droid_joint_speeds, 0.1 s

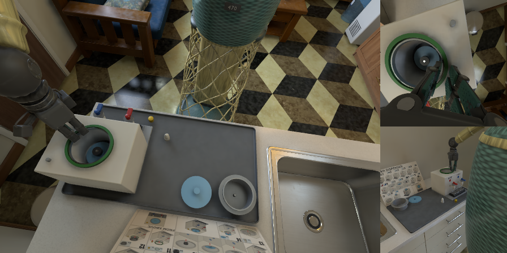R joints 133 38 24 99 123 55 56, 766 -357 217, 0 0 -100, -44 -90 0, 20. Torso joints 811. Base. Camera 919 -3 708, -46 -6 -88, -24 97 6

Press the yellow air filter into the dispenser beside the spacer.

[0.14, 0.03, 0.01, 0.08, 0.02, 0.09, -0.02, 0.82, -0.001, 0.000, 0.000, 0.00]
